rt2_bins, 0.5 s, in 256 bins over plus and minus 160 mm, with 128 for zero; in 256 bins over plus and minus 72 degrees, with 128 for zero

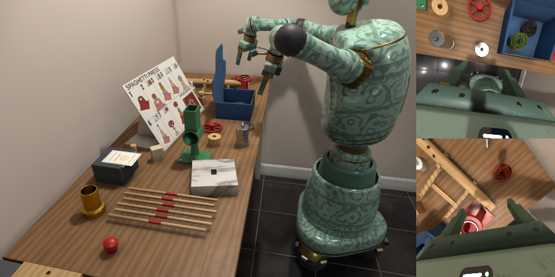R 598 -313 166, 25 -13 -96, -44 -90 1, 92. L 419 153 190, 30 1 -95, 2 -100 0, 77. Base. Camera 245 1372 659, 28 -82 -50, -95 -31 -3

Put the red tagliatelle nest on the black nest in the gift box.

0 143 72 89 124 119 101 41 128 128 128 128 128 128 76 128 128 128
